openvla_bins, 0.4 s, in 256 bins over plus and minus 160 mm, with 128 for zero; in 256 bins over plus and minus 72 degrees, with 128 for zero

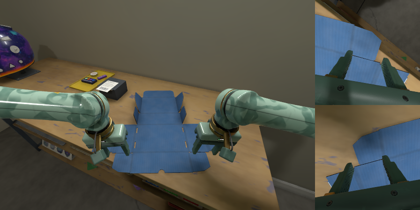R 162 156 439, -11 73 67, -99 -8 -7, 60. L -139 162 439, 11 74 67, -99 10 6, 60. Base. Head 0 40. Camera 452, 0 -76 -64

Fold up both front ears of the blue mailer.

126 150 146 128 128 128 139 132 148 145 128 128 128 140 128 128 128 128 128
